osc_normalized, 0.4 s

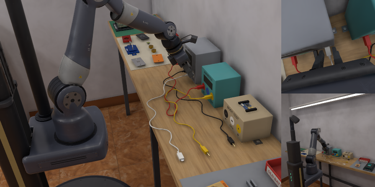R 562 138 51, 43 0 -90, 1 -100 0, 28. Base. Camera 167 -1000 674, 13 85 -51, 98 -20 -8

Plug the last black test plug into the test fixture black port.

[-0.061, -0.048, 0.148, 0.005, 0.014, -0.116, 0.49, 0.000, 0.000, 0.000]
